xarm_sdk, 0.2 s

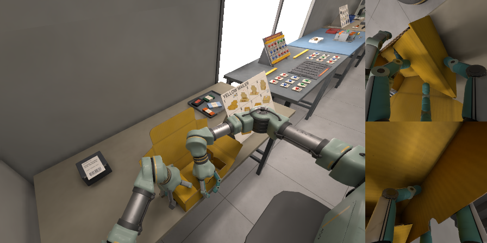R 428 -4 23, -42 11 -90, -91 0 42, 28, tips 0 -20 144, 19 14 146, -19 10 146. L 522 85 72, 8 -40 -91, 4 92 -40, 73, tips 0 49 147, 36 -24 146, -36 -21 146. Base. Camera 215 281 703, 60 -49 -64, -67 -74 -6
right.set_servo_cartesian([428.4, -4.1, 22.7, 155.1, 6.1, -92.6])
right.set_gripper_position(165)
right.move_thumb(0.0, -19.7, 143.7)
right.move_index(19.3, 14.3, 146.1)
right.move_middle(-18.9, 10.3, 146.0)
left.set_servo_cartesian([522.1, 84.8, 71.9, -156.4, 5.0, 179.5])
left.set_gripper_position(439)
left.move_thumb(0.0, 48.7, 146.6)
left.move_index(35.7, -24.3, 145.8)
left.move_middle(-36.4, -21.2, 145.9)
base.move(0.0, 0.0, 0.0)

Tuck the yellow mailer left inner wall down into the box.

right.set_servo_cartesian([427.8, -3.5, 19.0, 154.2, 6.2, -92.1])
right.set_gripper_position(172)
right.move_thumb(0.0, -24.3, 146.0)
right.move_index(18.8, 11.8, 145.8)
right.move_middle(-18.2, 10.6, 145.8)
left.set_servo_cartesian([520.0, 83.9, 60.7, -164.0, 0.0, 180.6])
left.set_gripper_position(107)
left.move_thumb(0.0, 26.8, 141.6)
left.move_index(12.7, -7.3, 137.7)
left.move_middle(-14.4, -8.2, 138.9)
